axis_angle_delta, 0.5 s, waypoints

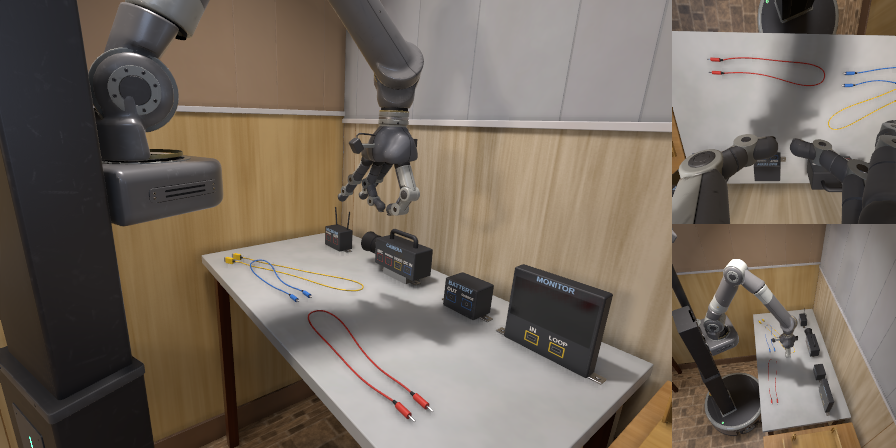R 409 -285 279, -1 2 -100, 41 91 2, 14, tips 0 -19 158, 30 123 159, 0 18 160, -30 123 159. Base. Camera -277 -614 462, 80 53 -27, 56 -83 2

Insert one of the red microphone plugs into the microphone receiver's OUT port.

position: -7.9 -5.7 -7.6; rotation: 0.05 0.03 -1.00 34.6; gripper: 1.4; thumb: 0.0 0.0 0.0; index: 0.0 0.3 -0.3; middle: 0.0 0.0 0.0; ring: 0.0 0.3 -0.3
base: 0.0 0.0 0.0
